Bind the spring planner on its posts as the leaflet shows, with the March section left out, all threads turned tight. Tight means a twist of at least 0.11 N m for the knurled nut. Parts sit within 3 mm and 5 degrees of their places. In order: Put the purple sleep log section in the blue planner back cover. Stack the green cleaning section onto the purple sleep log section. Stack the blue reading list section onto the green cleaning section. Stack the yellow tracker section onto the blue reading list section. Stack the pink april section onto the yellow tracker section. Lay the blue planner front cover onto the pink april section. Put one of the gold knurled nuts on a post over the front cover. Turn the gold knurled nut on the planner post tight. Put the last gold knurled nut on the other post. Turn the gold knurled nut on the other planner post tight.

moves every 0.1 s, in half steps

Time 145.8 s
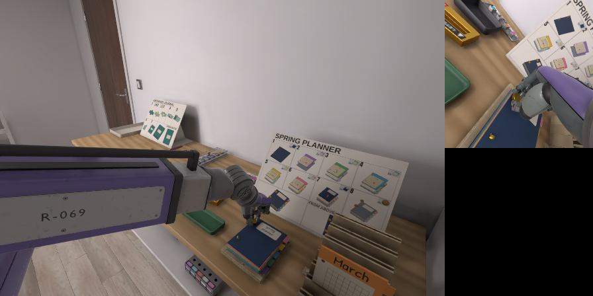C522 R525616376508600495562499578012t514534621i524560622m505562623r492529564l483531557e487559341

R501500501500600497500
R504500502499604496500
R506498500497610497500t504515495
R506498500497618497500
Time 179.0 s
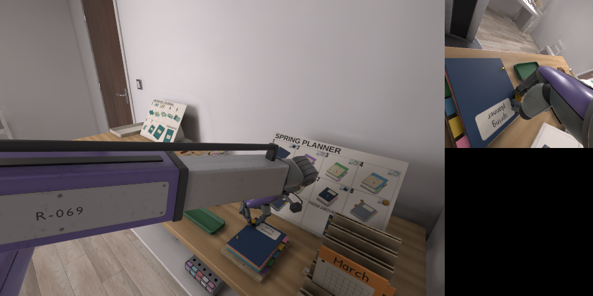C522 R526616376500599511402498519010t516535620i524557622m506563622r492530575l483531566e532561356

R497498500500530500500m500488496r500499496l501499496
R496498501500560500500m500487495r500499496l501499496
R496498501500588500500r500499496l501499496
R494498503501604501500t504520492i498492497m500486494r500499496l501500497
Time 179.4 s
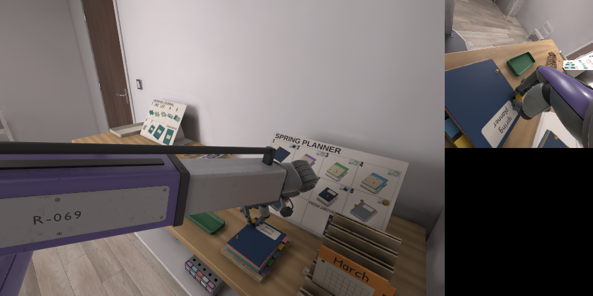C522 R525616375504599509413498550009t512535620i524554621m506564623r492529571l484530562e528561348

R496498504503610500500
R495498507501612499500t507520492i498494498m499485494r500499496l500501498
R498500507501616499500i499497499m498484493r500500496
R500500508501614499500t508522491m498481492
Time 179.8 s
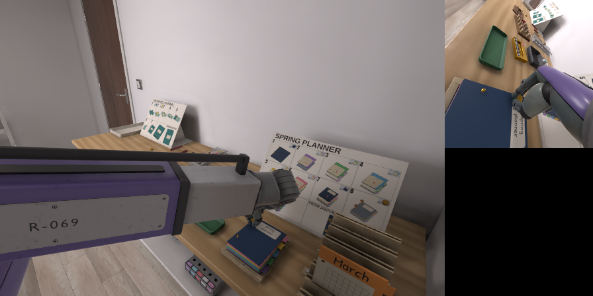C522 R524616376509600504468499595004t514537620i522548619m506566623r492528567l483530558e511560337

R502500509501614499500t505520491m499479491r500500497l500501499
R504500507501608499500
R507500505502594496500t501517493i499498499r499500497
R506498503502570496500
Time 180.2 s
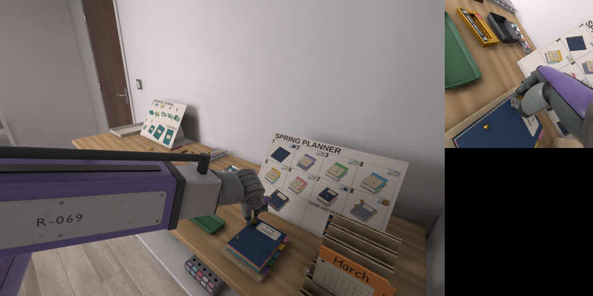C522 R524616377509600498536499593001t519539620i522548619m503563623r492528565l483531557e492560338

R507498502502538496500t498517493m502482492
Rt500520491m502483493r500501498
Rm502484493
Rt500521490
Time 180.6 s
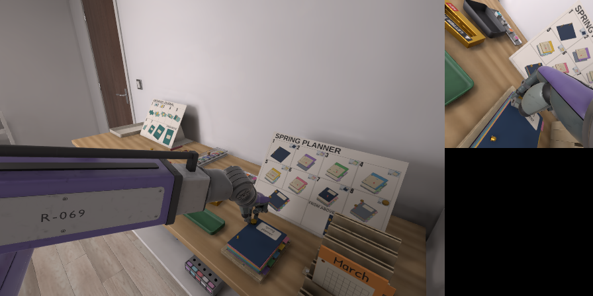C522 R524616378510599497551497586000t521542620i521547618m506562623r492529564l483531556e488560339

Rt498517492i500497499m500486494r500500499
Rt496511495i500499500m499489496r500500502l500500502
Rt494498499i501508502m499498498r500500503l500500508
Rt493487502i501515503m499505500r499502510l500500509
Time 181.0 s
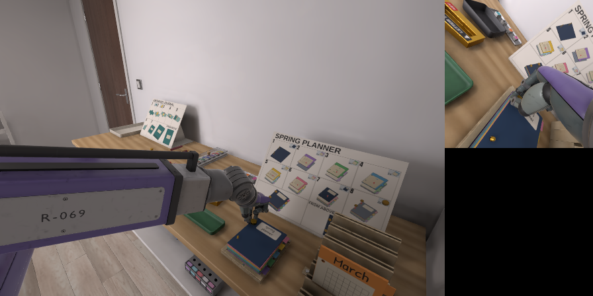C522 R524616377510599497551497586002t522541619i523554621m507563623r492529567l482531560e488560339

Rt493485502m500506499r499501508l500501511
Rt492485503i501513502m500506500
Rt493489501i500506500m500503500r500501503l500501506
Rt496491501i500503500r500501503l500501502
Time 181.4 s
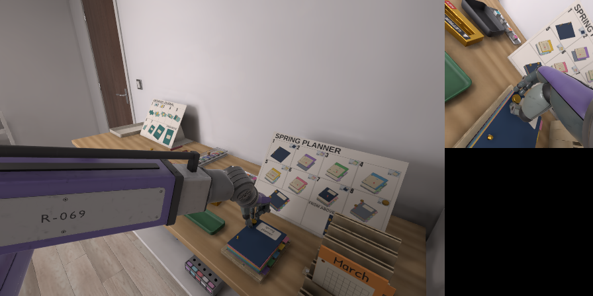C522 R525616377510599497551497586027t514527621i524568623m506569623r492531576l482532569e489560339

Rt497493501m500499500l500501502
R499496496500480500500t499492501i500503500m500502500
R497492494500456500500
R499490493500426500500t501495500i500502500
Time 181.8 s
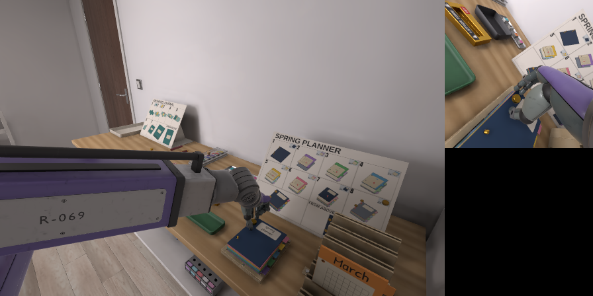C522 R525615377511599498536498593037t512519622i524571623m506570623r492531578l482532570e491559338

R500492494500404500500t502503500m500501500
R502494493500388500500t503505500
R503496494501386501500t502505500
R503498494500386503500
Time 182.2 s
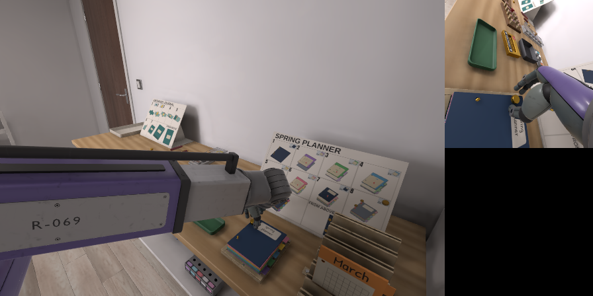C522 R525614376510599506467498594033t515523622i524571623m506571623r492531578l482532570e508559336

R503498494500386503500
R503498494500386503500
R504498496500388503500t500502500m500499500
R504504499499400501500i500501500m500499500
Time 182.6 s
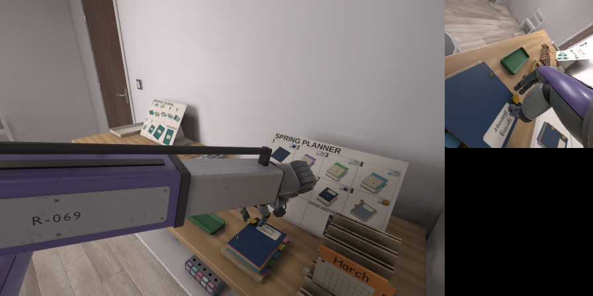C522 R525615376504599511413498548031t515524622i524571623m506570623r492531578l482532570e526560346

R503510500499416501500t501509498i500497500m500496499r500500499l501500500
R501510499499446501500t500502500i500499500m500498500r499500500l501500501
R500504497499474501500t500505499m500498500
Rt500497501i500499500m500501501l500500501
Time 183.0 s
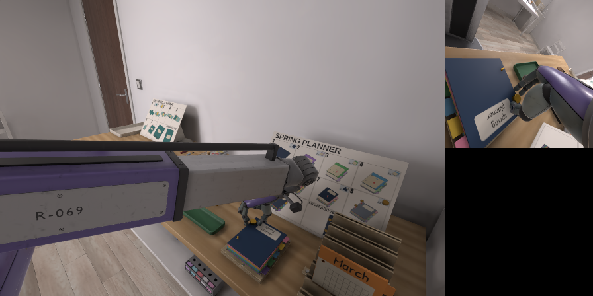C522 R526616376500599511402498519024t515530621i524570623m506568622r491531578l482532570e532561356

R499500499
Rt500496501
Rt500500501i500499500m500497500r501500500
Rt500503501i500496500m500494500
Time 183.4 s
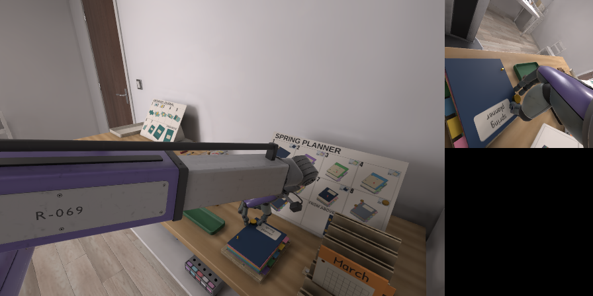C522 R525616376500599511402498519024t515529622i524568623m506567623r491531578l481532571e532561356

hold
Rt500504500i500496500m500494500
Rt500505500i500496500m500494500
Rt500506500i500496500m500499500
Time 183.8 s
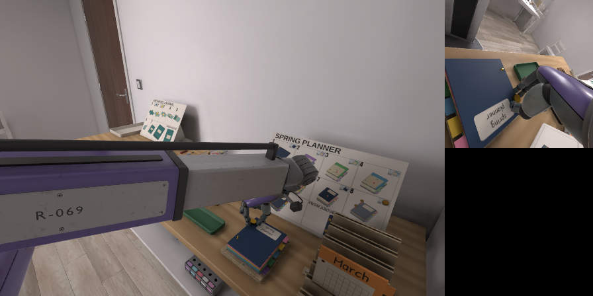C522 R526616376500599511402498519016t515531623i524563623m507563624r492531578l482532571e532561356

Rt500501499i500496499m500500499
Ri500496499
Rt500500499
Ri500499500
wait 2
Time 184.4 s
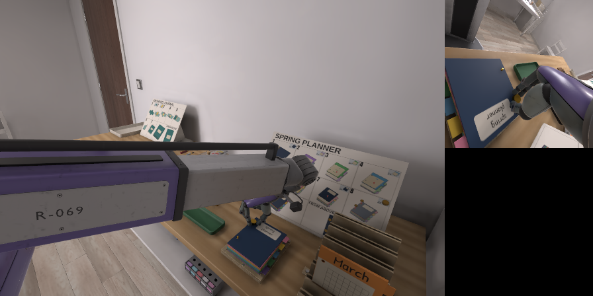C522 R525616376500599511402498519015t515531622i524559622m507563623r492531578l482532571e532561356

Ri500498500
Ri500497499
Ri500496499
Rt500503499i500499500m500498499
Rt501512496i499496499m499494497r500499497l501500498
Rt502520493i498491498m499489496r500499496l502499496
R499500499500506500500t503524490i497488496m499488495r500499496
R497500500500520500500t502522491r500499496l502499496
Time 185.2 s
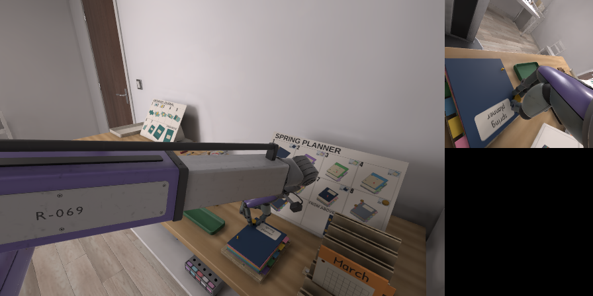C522 R526616376500599511402498519011t516534621i524557622m506562622r492531576l482531568e532561356

R497500500500538500500t502522491m500487495r500499496l501499496
R499500501501556501500r500499496l501499496
R497500503501570501500m500486494r500499496l501499496
R498500504501578499500r500499496l501500496
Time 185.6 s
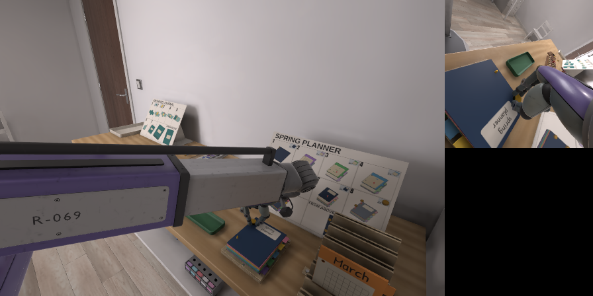C522 R525616375502599510410498544010t513534621i523556621m507563623r492529572l483530563e528561349

R498500504501570499500t506522491m498484493r500499496
R500500503501544499500i499493498r500499496
R501500504t509522491r500499496l500501498
hold
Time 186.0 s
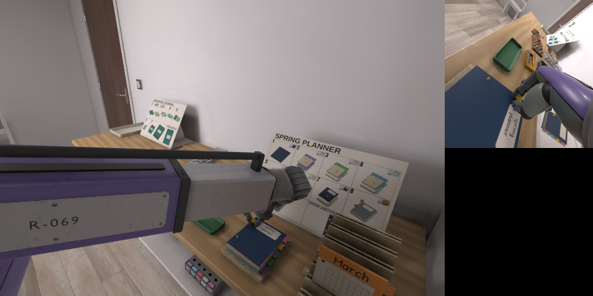C522 R525616375506599509433498574008t512535621i523552620m505564623r492528567l484530559e521561342

hold
R501500504500522500500i498496498m500483492r500500497l500500499
R501500504500544500500
R501500504501558499500
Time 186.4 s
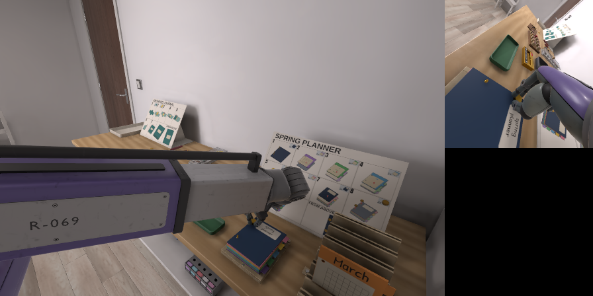C522 R525616375507599507442498581007t514536621i523551620m505564623r492528565l483531557e519561340

R503502506501556499500t506523490i499496498m500480491r499501498
R504502504503540500500t502520492m500479491
hold
Rt497516493i499495498m500485494
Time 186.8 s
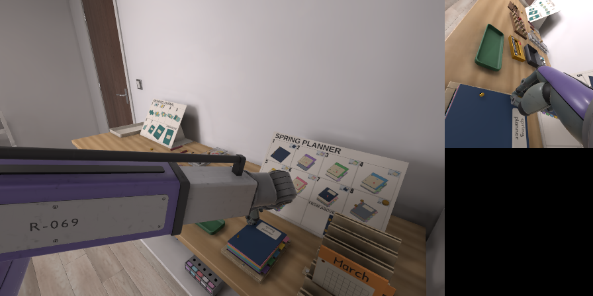C522 R524616376508599506465497594000t522544619i523552620m506561623r492528564l483531556e511561337

hold
Ri498491497m499486494
Rt496512494i498493497m499488494r500501500l500500502
Rt494501499i500501500m500495497r500500503l500500506
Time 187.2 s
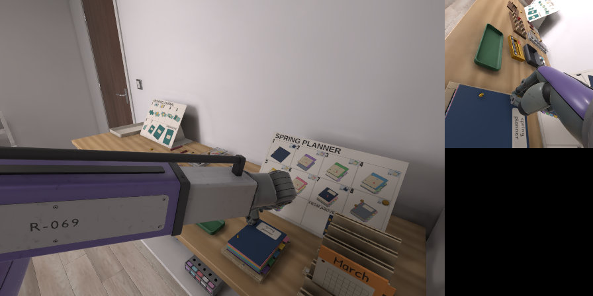C522 R524616376509599506465497594000t523543619i523554621m506561624r492528564l483531556e511561337

Rt493488502i501511502m500504499r500502510l500501508
Rt492483503i501513502m500507500r500501508l500501512
Rt490481503i500512502m500507500
Rt491485502r499501503
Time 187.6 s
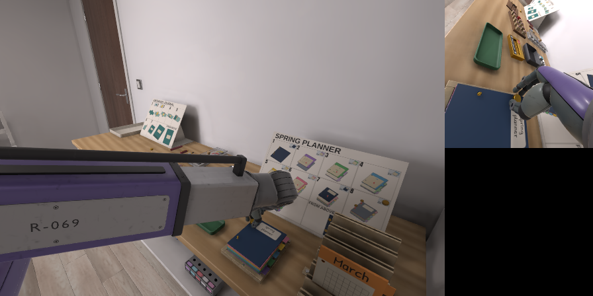C522 R525616376509599507466497594021t517531621i524566623m506568623r492530574l482531567e512561337

Rt494489501m500502500r499501503
Rt496491501i500501500r499501503l500501502
Rm500499500
Rt499495501
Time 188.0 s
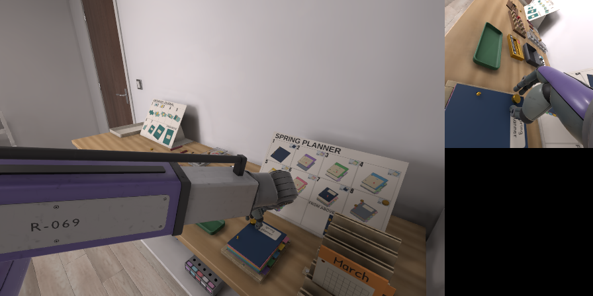C522 R525616376509599506466497594031t512522622i524569623m506569623r491531578l481532570e512560337

R501500499t501495501i500502500m500502500
R501496499m500502500
R499492499t502496501i500502500
R499488499t502498500
Rt502504500
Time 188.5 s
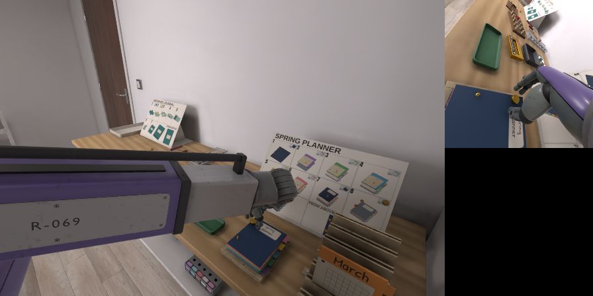C522 R525615376509599506466497594037t514518623i524571623m506571623r491531578l481532570e512560337

Rt502505500
Rt501505500
hold
hold
R500504497t500503500i500498500m500498500
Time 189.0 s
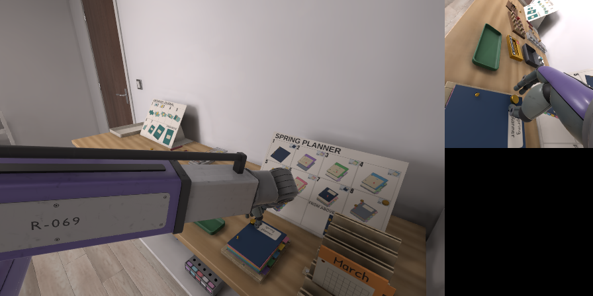C522 R525614376509599506466497594032t515524623i524571623m506571623r491531578l481532570e512559337

R501510499t500506498i500496499m500497499
Rt500502500i500497500m500498500
Rt500504500i500495500m500496500
Rt500503500m500496500
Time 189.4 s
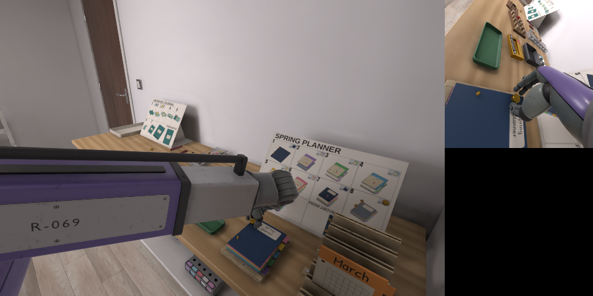C522 R525616376509599506466497594025t515528622i524567623m506568623r491531578l481532570e512560337

Rt500504500i500494500m500495500
Rt500505500i500494499m500495500
Rt500504500i500495499m500495500
Rt500500499i500496499m500495500
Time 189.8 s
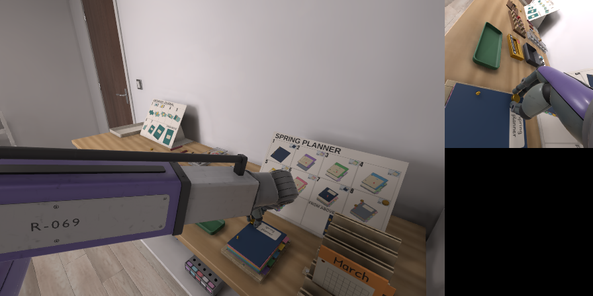C522 R525616376509599506466497594015t515531622i524560622m506562623r491531578l481532570e512560337

Rt500503499i500502500m500499499
Rt501510497i499499500m500496498r500500498l501500499
R500500497t502517495i499496499m500494497r501499496l502499496
Rt502519493i498492498m500491496
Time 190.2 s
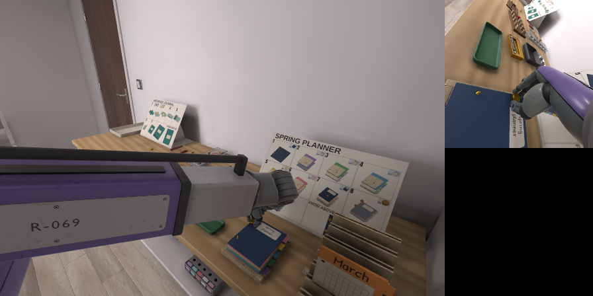C522 R525616376509599506466497594013t515533622i524561622m506562623r492531576l482531568e512560337

Rr500499496l502500496
Rm499490496r500499496l502500496
Rr500499496
Rr500499496l501500496
Rr500499496l501499496
hold
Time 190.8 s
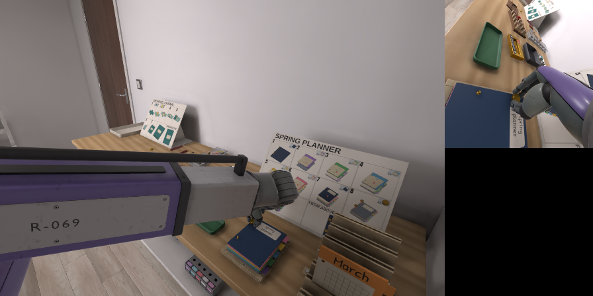C522 R525616376509599506466497594012t515533621i523560622m506561623r492529569l484531560e512560337

R500498500500512500500t502517494r500499496l500500497
R500498500500534500500
R499500501500558500500r500500496
R499500501500572500500
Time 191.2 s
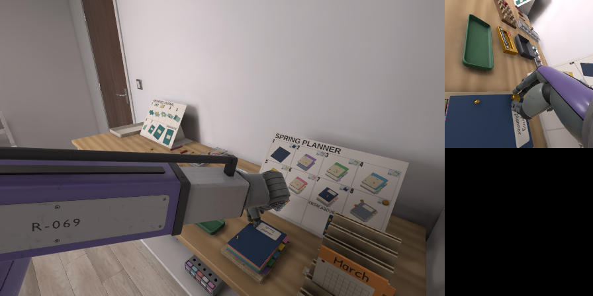C522 R525616376510599503490497599012t513533622i523560622m506561623r492528566l483531558e507560336

R499498501500562500500
R500498500501536499500t505517493m500492496r500500497l501500499
hold
hold
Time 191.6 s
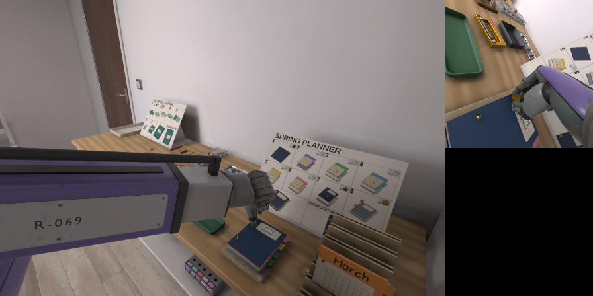C522 R525616376511599502512497599012t512533621i523560622m506561622r492528564l483531556e499560336

Rt506517493m499491496
R501498499500502500500
R501498499500516500500
R500498500500528500500
